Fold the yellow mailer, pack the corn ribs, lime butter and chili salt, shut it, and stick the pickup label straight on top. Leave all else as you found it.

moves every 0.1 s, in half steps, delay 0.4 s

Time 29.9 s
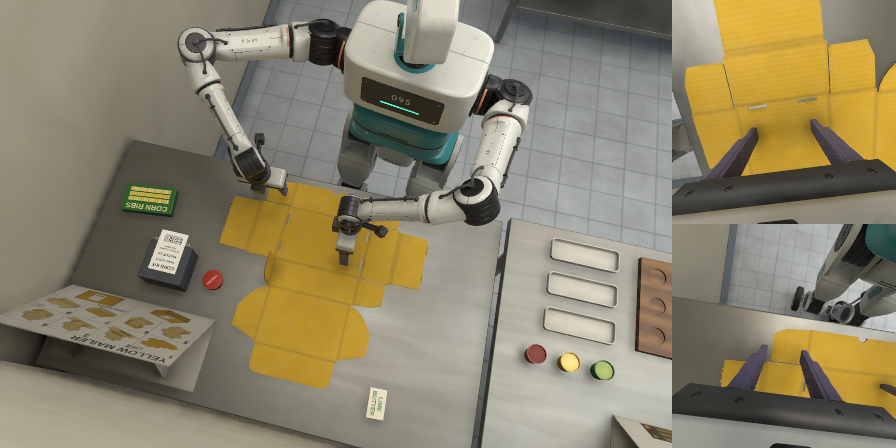C568 R450845418511598518597494476060e411754469 L504853377500600500476500403097e569749367

R497518497
R497534497
R497540497
R499536497
R510522496
R520506493
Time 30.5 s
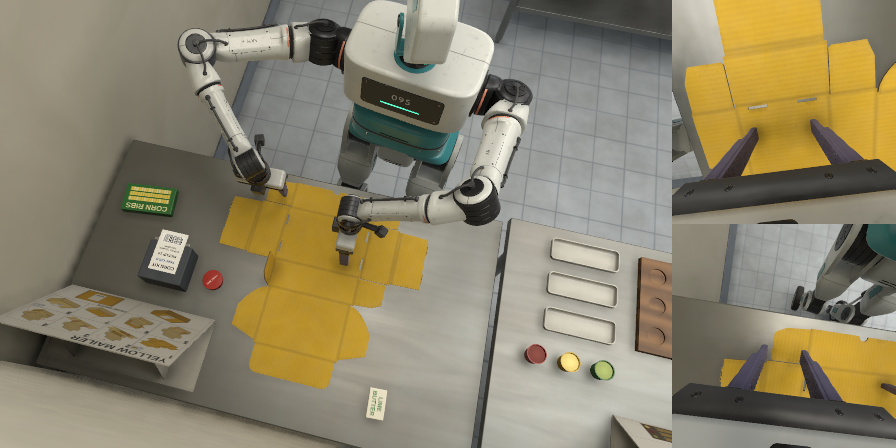C568 R450846417511598518597494476060e411755468 L504853377500600500476500403097e569749367

R520496493499500493500
R509486495499500487500
R506476496496500483500
R508470497495500481500
R513462495494500478500
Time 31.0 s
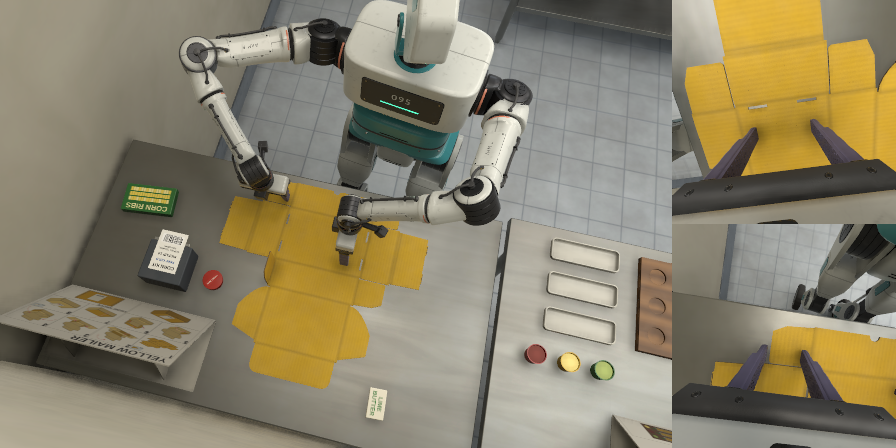C568 R452853416510598519597495476061e412757464 L504853377500600500476500403097e569749367

R518456492495500476500
R532452491496498479500
R545452486496498483500e500486504
R561460482e504480486
R573474480499500493500 Le493510501
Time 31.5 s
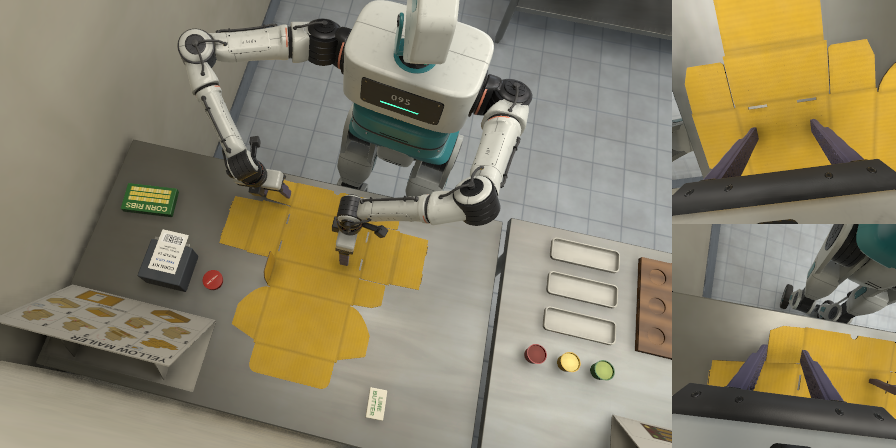C568 R453846416523596515595481476062e411757471 L504853377500600500476500403097e569749367

R581496477
R581520477
R575544481
R561560484
R549552486
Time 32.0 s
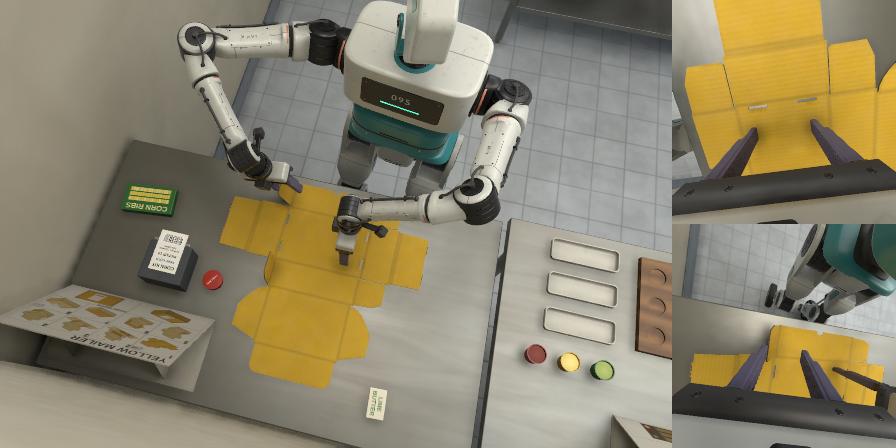C568 R464833413532594513593472476061e411753470 L504853377500600500476500403097e569749367

R535546489
R521544491
R510538496
R503522497
R501506498
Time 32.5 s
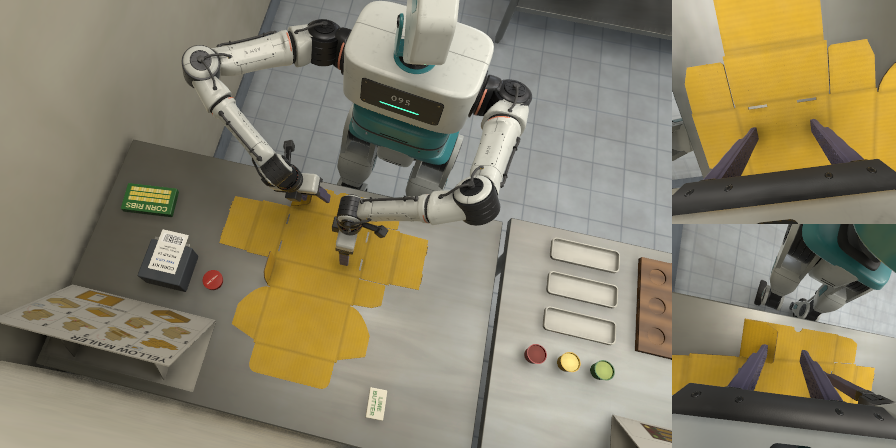C568 R483841409533593514593470477060e415755454 L504853377500600500476500403097e569749367

R501480498e500484504
R499450497
R484438487497500503500
R466446473495502507505
R444470457491502511500
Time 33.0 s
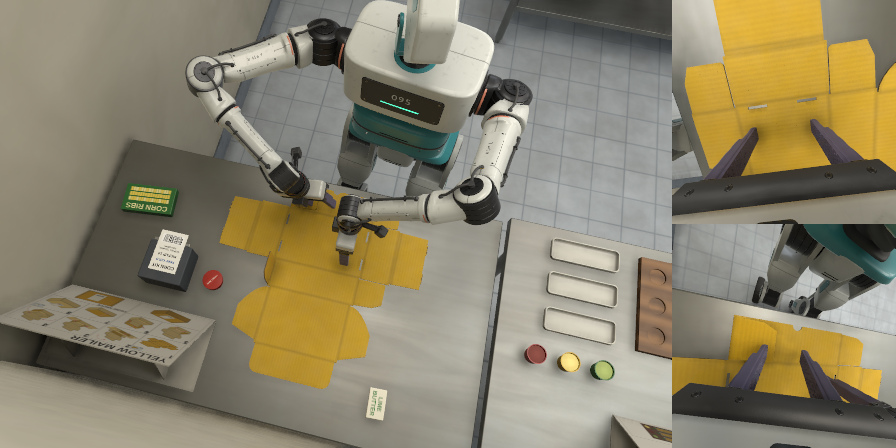C568 R486848408533593513593470477060e417758451 L504853377500600500476500403097e569749367

R425494445489502517508
R415504443487504521500e501486503
R413506444488504519504e501486503
R408508460489504517500
R405514478494502515503
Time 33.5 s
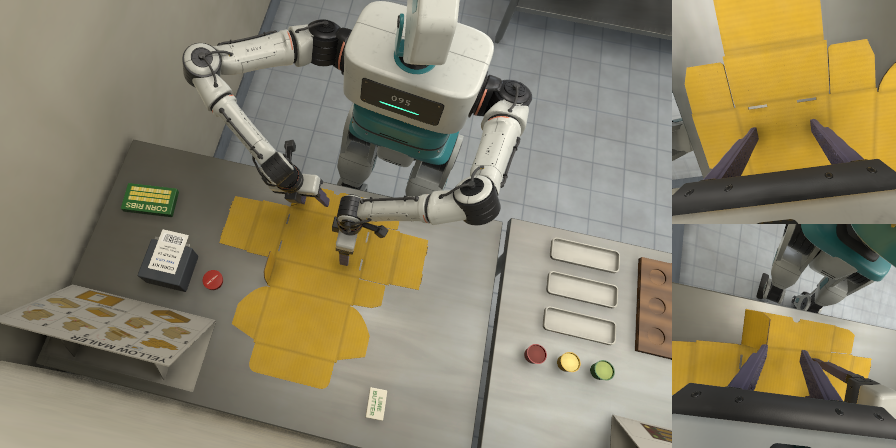C568 R479835402529595508594473477065e416751455 L504853377500600500476500403097e569749367

R402518496498500510500
R403520510501500509500
R403520514501500507500e489506537
R405522515501500507505
R412526513501500507500
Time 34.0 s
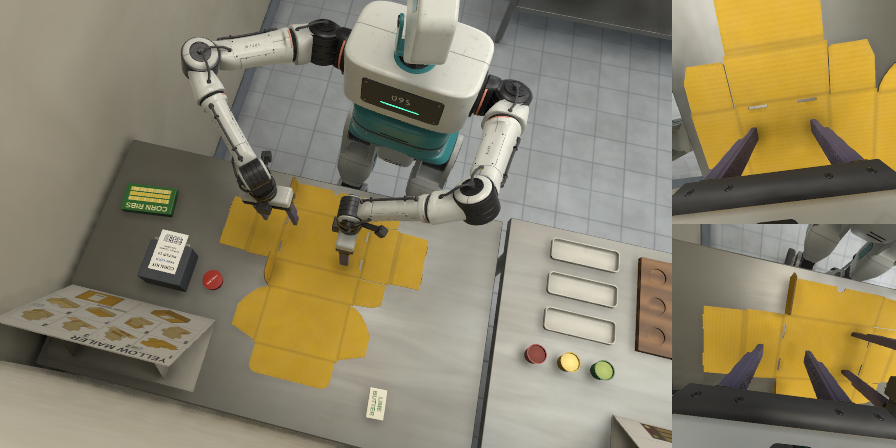C568 R455836391513599498596487476075e415750458 L504853377500600500476500403097e569749367

R424532512502500505500
R454540507
R487548501501500503500
R499548497
R503540497
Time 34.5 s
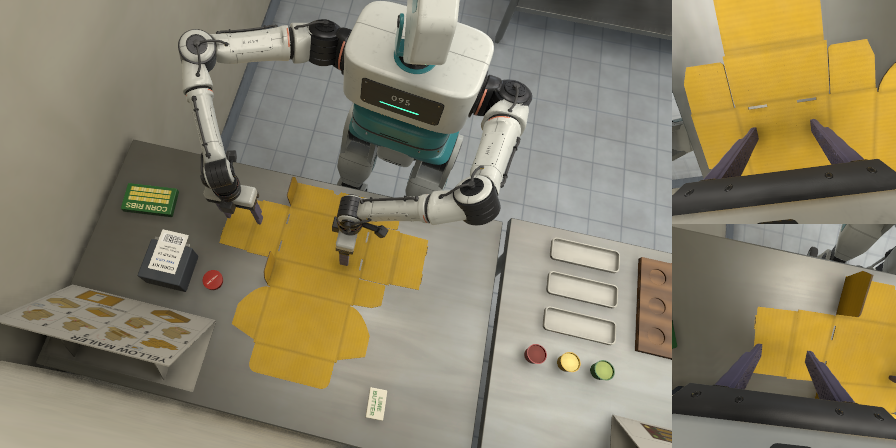C568 R429842395507600498597493477080e412754467 L504853377500600500476500403097e569749367

R513524495499502502500e503498488
R521506491
R523498492
R510490496500500496500
R506482496499498493500
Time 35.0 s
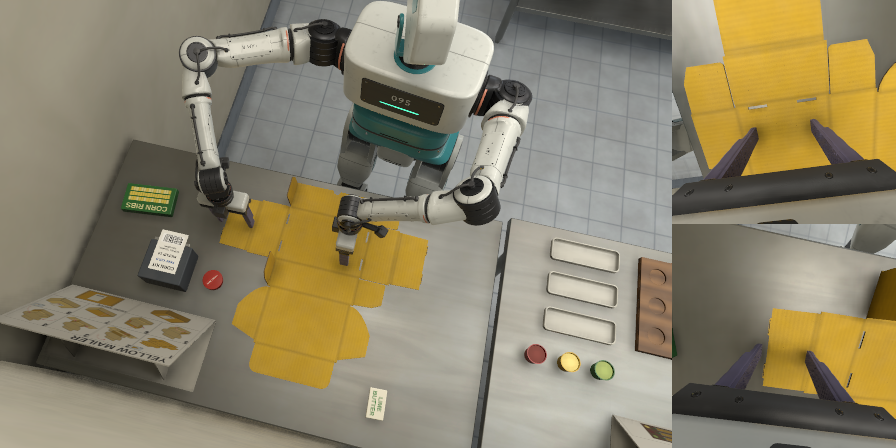C568 R424853396505600499597495477080e412758465 L504853377500600500476500403097e569749367

R506482496499500493500
R494502498
R487522501
R496520498
R510508496
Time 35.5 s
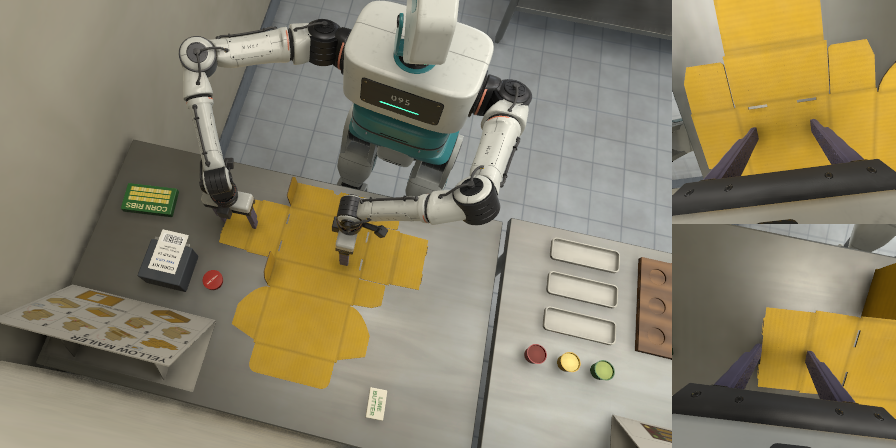C568 R426851395504600499597495476081e412757465 L504853377500600500476500403097e569749367

R513504495
hold
hold
R506490496499498493500
R509478495498498490500
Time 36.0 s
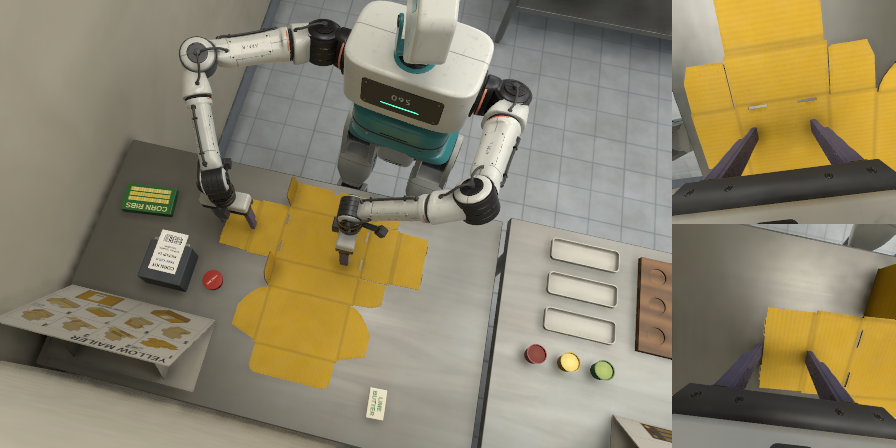C568 R425853395506600498597494476081e412758465 L504853377500600500476500403097e569749367

R511470494498500490500
R513466495498500490500
R516462494498500490500
R518458492498500488500
R521456491496500488500e499488513
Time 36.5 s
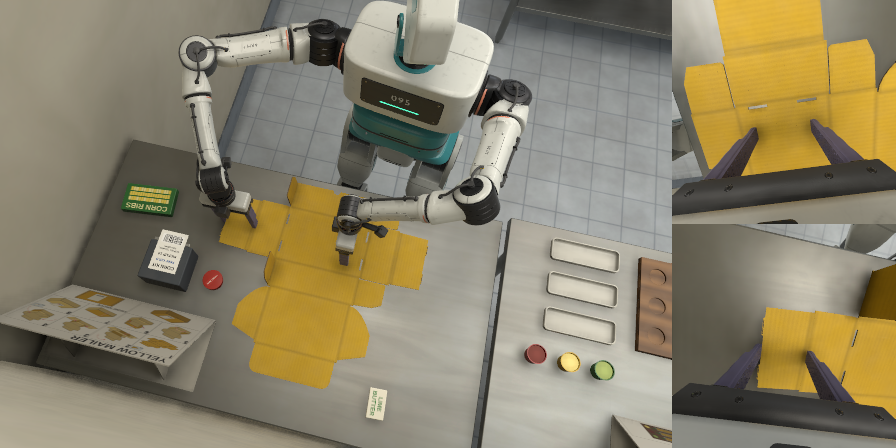C568 R426851395508600498597492476082e412757466 L504853377500600500476500403097e569749367

R523454492496500488500e500486511
R525450491497500486500e501486509
R532448490497498486500
R538448487498498490500
R543450485499500493500
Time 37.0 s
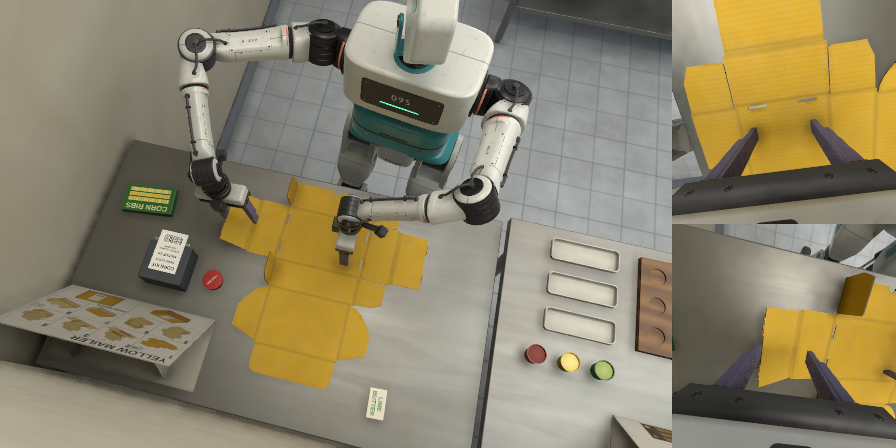C568 R429840394516599496596484476081e411755469 L504853377500600500476500403097e569749367

R552454485499500497500
R556460484501500503500
R559468483
R562476480501500503500e514472467
R560482481501500503500
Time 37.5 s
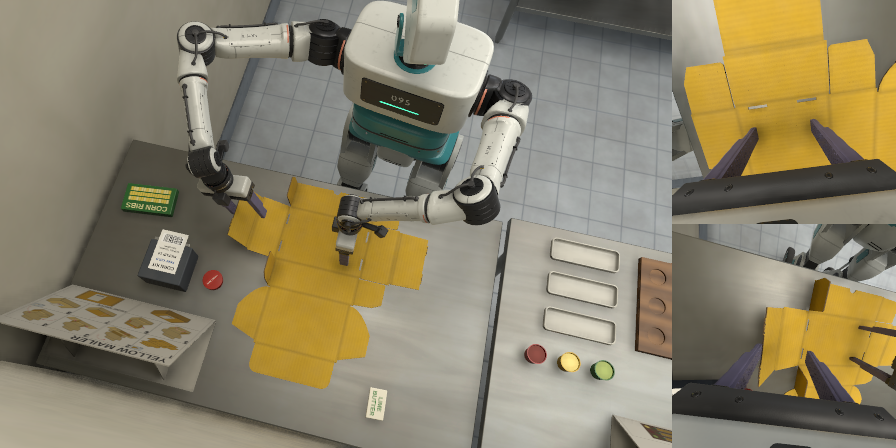C568 R438825392524597494594475477081e412751470 L504853377500600500476500403097e569749367

R557488482501498503500
R552494485
R540498488
R491504501500500500500
R442506510502500501500
